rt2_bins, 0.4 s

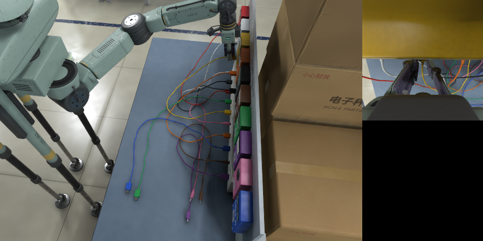R 810 346 184, 19 0 -98, 1 -100 0, 19. Base. Camera 718 -568 975, -7 56 -82, 99 13 0

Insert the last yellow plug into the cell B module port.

0 135 128 128 129 126 127 255 128 128 128
